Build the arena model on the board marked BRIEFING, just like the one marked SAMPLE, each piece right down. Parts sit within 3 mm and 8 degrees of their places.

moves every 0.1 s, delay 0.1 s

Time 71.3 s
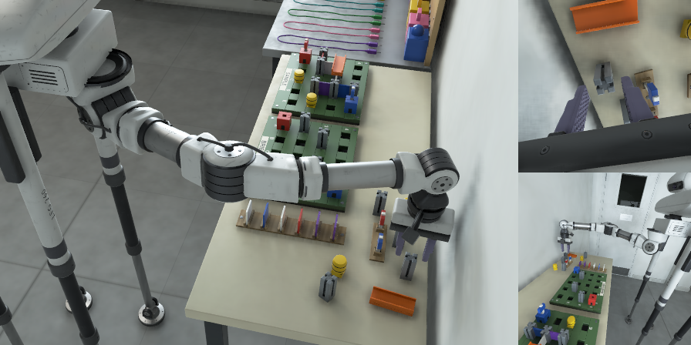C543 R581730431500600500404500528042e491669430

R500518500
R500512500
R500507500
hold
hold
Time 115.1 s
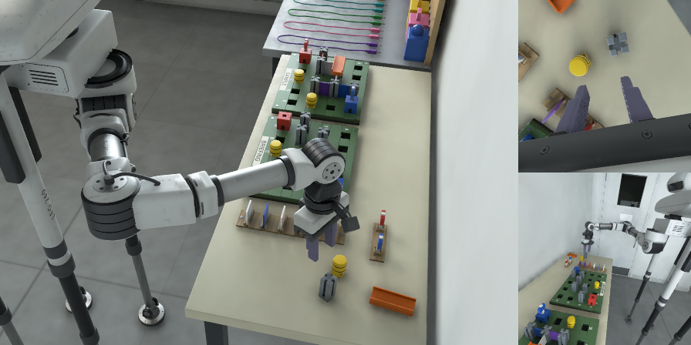C543 R536725426505600496432500427041e446663404

R506502471503495504500
R503503485502496503500
R501503494501498502500
hold
hold
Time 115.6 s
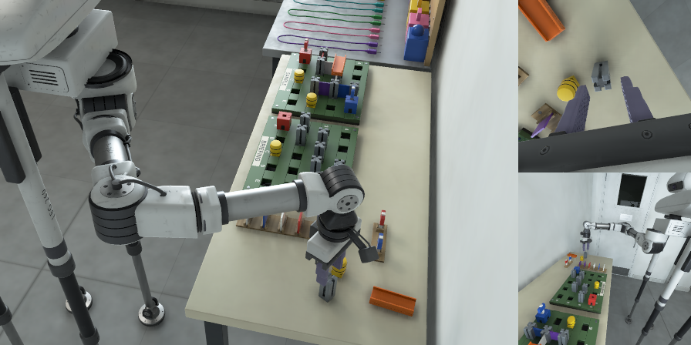C543 R538726418500600500436500423041e448665404

hold
R501508502500502500500
R502516503500504500500
R502520502
R501519501500502500500
R500515501
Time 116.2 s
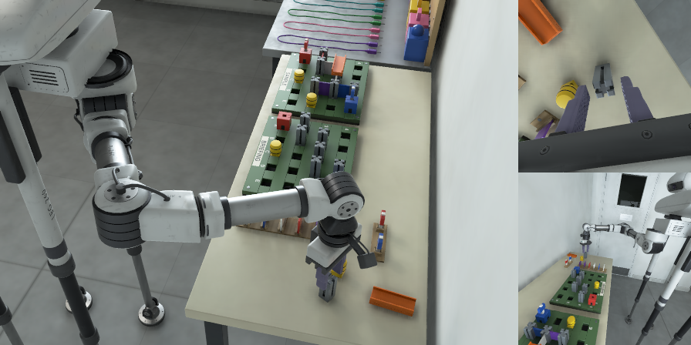C543 R538732418500600500434499425041e450668404

R500509500
R500504500
hold
hold
R500500500500500500460
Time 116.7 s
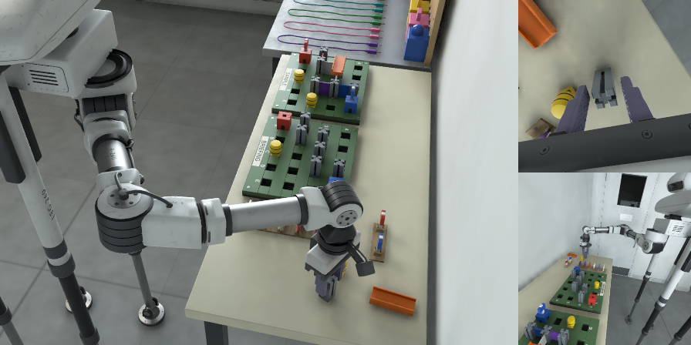C543 R538736419500600500433499426041e450669404

hold
hold
hold
hold
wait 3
R500489500
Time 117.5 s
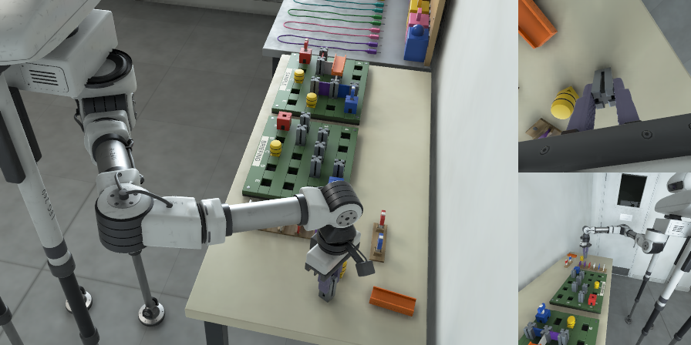C543 R538736419499600500433499426023e450669404

R500477501500501500500
R499465508500506500500
R497459518500512500500
R495463530500515500500
R493473541500515501500
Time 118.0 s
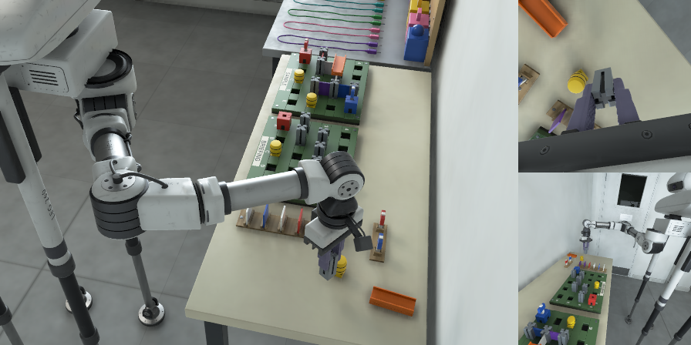C543 R537719426500600499422500437023e449660405

R493485547500515501500
R492494550500515500500
R492498552501516500500
R492500552501516500500
R492500552500516500500
